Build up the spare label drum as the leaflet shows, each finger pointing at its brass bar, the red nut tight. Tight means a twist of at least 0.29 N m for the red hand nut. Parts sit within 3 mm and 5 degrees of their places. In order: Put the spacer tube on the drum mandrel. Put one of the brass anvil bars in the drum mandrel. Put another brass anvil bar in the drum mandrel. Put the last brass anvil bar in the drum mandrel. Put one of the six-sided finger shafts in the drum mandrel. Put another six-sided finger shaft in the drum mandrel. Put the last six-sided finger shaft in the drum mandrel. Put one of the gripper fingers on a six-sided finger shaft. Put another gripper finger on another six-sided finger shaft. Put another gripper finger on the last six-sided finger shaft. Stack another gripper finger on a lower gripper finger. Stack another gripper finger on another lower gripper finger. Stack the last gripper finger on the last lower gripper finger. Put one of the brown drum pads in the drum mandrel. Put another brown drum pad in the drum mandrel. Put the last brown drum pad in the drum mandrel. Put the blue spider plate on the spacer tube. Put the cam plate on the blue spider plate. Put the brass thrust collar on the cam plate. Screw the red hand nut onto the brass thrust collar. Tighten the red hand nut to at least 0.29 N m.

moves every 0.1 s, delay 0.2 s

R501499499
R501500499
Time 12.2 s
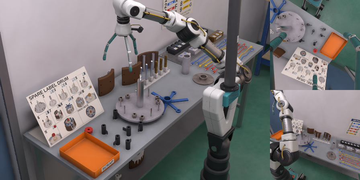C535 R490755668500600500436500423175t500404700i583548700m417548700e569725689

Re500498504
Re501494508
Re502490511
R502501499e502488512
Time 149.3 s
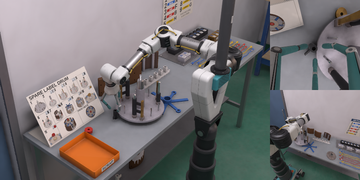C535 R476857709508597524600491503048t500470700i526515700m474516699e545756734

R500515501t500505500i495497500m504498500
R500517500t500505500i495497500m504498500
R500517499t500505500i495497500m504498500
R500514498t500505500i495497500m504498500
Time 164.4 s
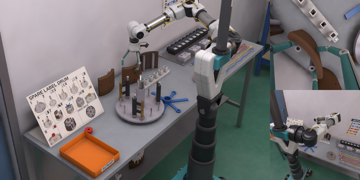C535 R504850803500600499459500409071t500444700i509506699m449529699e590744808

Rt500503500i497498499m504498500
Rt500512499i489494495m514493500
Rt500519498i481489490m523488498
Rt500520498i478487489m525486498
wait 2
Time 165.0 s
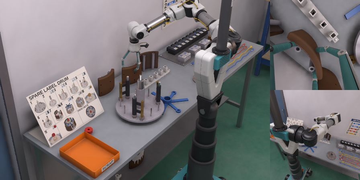C535 R504850803500600499459499409064t500447699i506504699m452528699e590744808

R500491498
R501482497
R505467495501500501500
R512456491e517477503
R522447483500499500500e527470504
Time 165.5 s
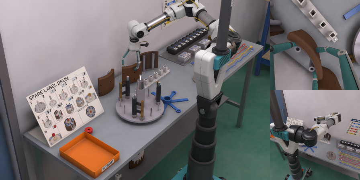C535 R505846803500600499459499409064t500447699i506504699m452528699e592742809

R532443475500498500500e532467504
R539445467500497500500e537468504
R543449462500497499500e538469502
R544454457500496499500e536474501
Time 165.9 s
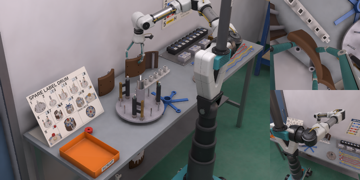C535 R514828796499600500461500408064t500447699i506504699m452528699e603730810

R543458453500496499500e533476499
R541461449500496499500e529477497
R540463445499496499500e524477494
R536466441499495499500e517477492
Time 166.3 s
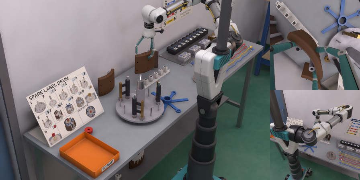C535 R529813781499600500465500406064t500447699i506504699m452528699e614721810

R532469438499495499500e510476489
R527472434500495499500
R522475430500496499500
R516478427500496499500
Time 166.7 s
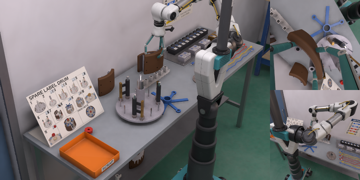C535 R540803763499600500470500405064t500447699i506504699m452528699e618714807

R510482426499495499500e474473474
R504487424499495499500e466473469
R499492424499495500500e460475465
R494499423499496500500i480488490m523487497e453480462
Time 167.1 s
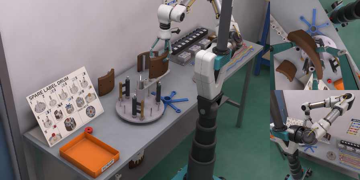C535 R545796739500600501475501403064t500447699i506504699m452528699e612704799

R490506426499496500500e450486459
R488518435499496500500e450494461
R488528448e455501467
R492540467e463508478
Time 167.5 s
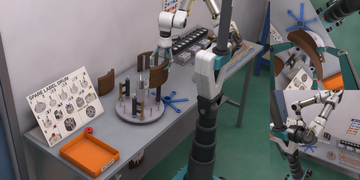C535 R543798711500600501480501402064t500447699i506504699m452528699e591695781

R496547483e470513487
R500547494e477515494
R501541499e482513496
R501530499e487510497
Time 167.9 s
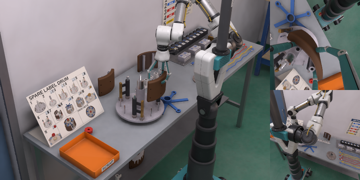C535 R540811702500600500482500402064t500447699i506504699m452528699e581697774

R501520499e491507498
R500510498e495504499
R500504498e498502500
Rt501517499i479489490e500501501
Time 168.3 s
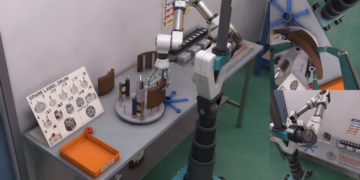C535 R541822703500600500482500402064t500447699i506504699m452528699e575701773

hold
hold
R499502500499498499500
R498505501498497498500
R498508501
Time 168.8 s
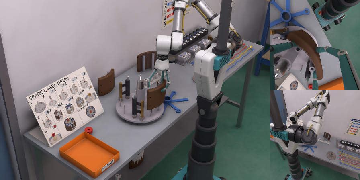C535 R541822702500600500482500402064t500447699i506504699m452528699e575701773

R499509500
R500515498
R501522498e489508495
R500530498e485511493
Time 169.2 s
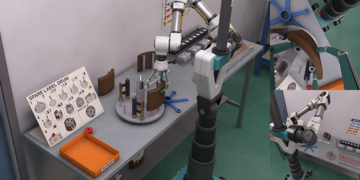C535 R540826703502600498484498401064t500447699i506504699m452528699e573705774

R500534499
R500529498
R500520499
R501509498
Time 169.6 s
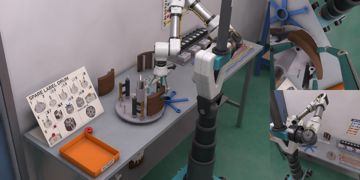C535 R540835703502600498484498401064t500448699i506504699m452528699e568708772

R501503499
hold
R500500499
hold
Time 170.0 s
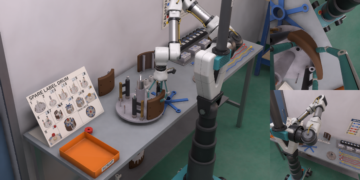C535 R540840703502600498484498401064t500448699i506504699m452528699e566711772

Rt500488500i505503500m490506500
Rt500487500i504502499m489506499
Rt500487500i504502499m489506499
Rt500487499i504503499m489507499
Rt500487498i506504500m495504500
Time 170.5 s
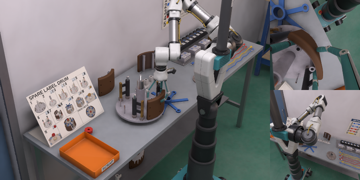C535 R540840703502600498484498401082t500436699i510506698m443533699e566711772

Rt500495500i508504501m499501501
Rt500503501i507504501m503499501
Rt500506501m506498501
Rt500505501m504499501
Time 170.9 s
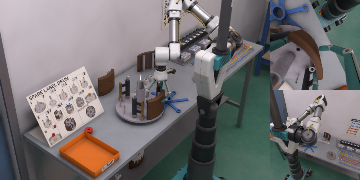C535 R540840703502600498484498401097t500427699i518511698m438536699e566711772

Rm501500500
Rt500501500
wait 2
R500500498
R500499498
R499496500
R498492501m499500500
R497486501
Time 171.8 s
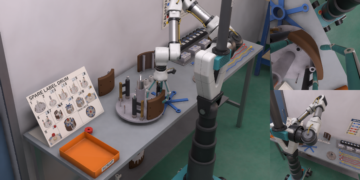C535 R540840703502600498484498401094t500432699i520512699m441535700e566711772

R498479500
R498467500i501500501e518484505
R497455502t500499501e524480508
R488447510e529482514
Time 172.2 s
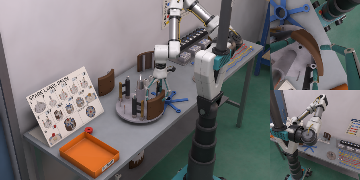C535 R539836704501600498484498401094t500432699i520512699m440535700e568709773

R479445519t500499500e529488520
R467451531500499500500e524498522
R459459539e518503521
R454469544501498500500e510509518
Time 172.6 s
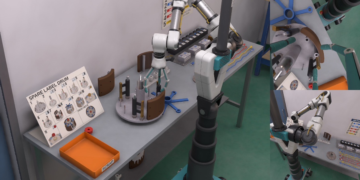C535 R536820707501600498484498401095t500431700i521513700m440535700e577703777

R451477547e503513515
R450485548501498500500e498516512
R448491549e493518509
R448496550501498500500e489520506
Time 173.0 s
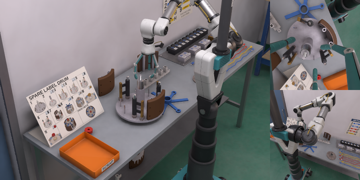C535 R521808722501600498486498401096t500430699i521513700m440535700e582705784

R448500550e485521504
R449505549502498501500e482524502
R449509549e480526500
R450514549e476529497
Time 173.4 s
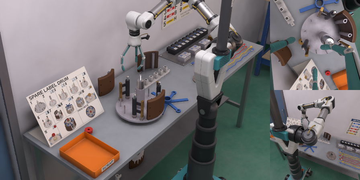C535 R502806740502600497488498401096t500430699i521513700m440535700e578712786

R450518548501499501500e475532495
R451524546e472536492
R453530544501498501500e471539488
R457538541e470542485
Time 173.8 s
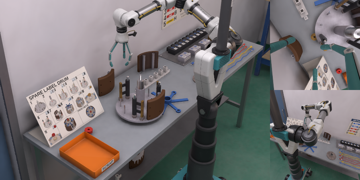C535 R482811759502600498490498401096t500430699i521513700m440535700e567725785

R462545536e471546483
R472548526501499502500e475542486
R482547517
R491538508
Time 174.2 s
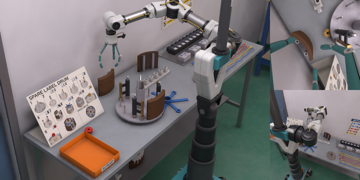C535 R468825774502600498491498400096t500430699i521513700m440535700e557740779

R496528502
R499516499
hold
hold
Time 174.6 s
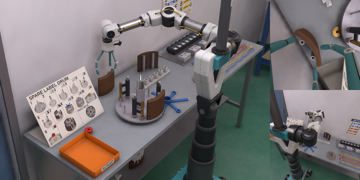C535 R464837777501600498492499400096t500430699i521513700m440535700e555747778

hold
R501504499501500500500t500504500i498498500m502499500
R502509499t500506500i496497500m504497500
R502514499t500506500i496497500
